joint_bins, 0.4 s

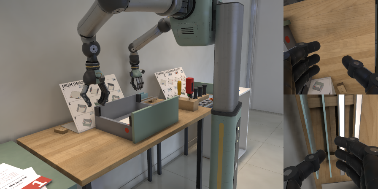R joints 82 25 -126 50 -56 21 -46, 620 -323 124, -7 2 -100, -98 20 7, 14, tips 0 -17 145, 23 15 146, 0 15 146, -23 15 146. L joints 94 86 -114 119 -72 -9 3, 363 444 240, 1 0 -100, 48 87 0, 36, tips 0 28 145, 23 -26 146, 0 -26 146, -23 -26 146. Torso joints 912. Base. Camera -337 1220 521, 50 -83 -24, -86 -50 -4

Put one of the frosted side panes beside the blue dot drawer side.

120 121 126 114 132 133 125 29 128 128 128 128 128 128 128 128 128 128 128 128 128 128 128 127 128 128 128 74 128 128 128 128 128 128 128 128 128 128 128 128 128 128 128 128
